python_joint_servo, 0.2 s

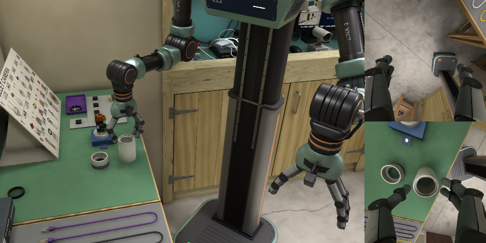R joints -8 3 105 2 -97 -160, 372 -252 931, 0 -1 -100, -94 33 0, 61, tips 0 -39 145, 12 39 146, -12 39 147. L joints 18 27 97 29 -114 93, 489 383 1088, 0 0 -100, 0 -100 0, 126, tips 0 75 145, 12 -74 147, -12 -74 147. Torso joints 931. Base. Camera 1096 472 1627, -70 -48 -53, -58 82 3
right.servo_j([-0.145, 0.048, 1.834, 0.038, -1.688, -2.791])
right.gripper.move(0.061)
right.move_thumb(0.000, -0.039, 0.145)
right.move_index(0.012, 0.039, 0.146)
right.move_middle(-0.012, 0.039, 0.147)
left.servo_j([0.319, 0.479, 1.685, 0.501, -1.991, 1.628])
left.gripper.move(0.126)
left.move_thumb(0.000, 0.075, 0.145)
left.move_index(0.012, -0.074, 0.147)
left.move_middle(-0.012, -0.074, 0.147)
torso.move(0.931)
base.move(0.000, 0.000, 0.000)

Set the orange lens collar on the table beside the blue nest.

right.servo_j([-0.139, 0.051, 1.897, 0.042, -1.758, -2.787])
right.gripper.move(0.068)
right.move_thumb(0.000, -0.044, 0.145)
right.move_index(0.012, 0.043, 0.146)
right.move_middle(-0.012, 0.043, 0.147)
